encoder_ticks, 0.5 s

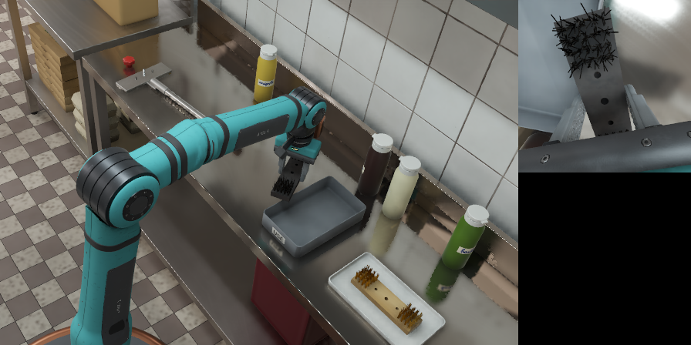R joints -25 4 100 0 76 -22, 639 267 95, 0 1 -100, -72 69 0, 51. Camera 39 -733 1210, 32 64 -70, 93 -36 10
1768,2097,3180,2052,2910,1801,51

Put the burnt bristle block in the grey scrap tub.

1890,2104,3173,2045,2914,1998,41
